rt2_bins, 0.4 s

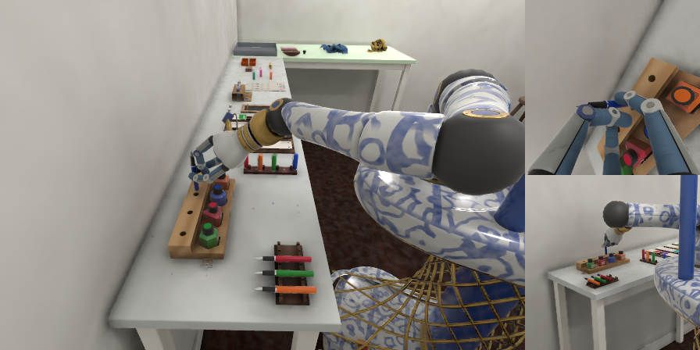R 572 262 105, 77 27 -58, -55 -18 -81, 15, tips 0 20 121, 12 5 147, -12 5 147. Base. Camera 193 695 471, 35 -75 -56, -90 -43 2

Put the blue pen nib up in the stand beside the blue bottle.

0 127 130 127 130 128 127 254 128 128 128 128 128 128 128 128 128 128 128 128
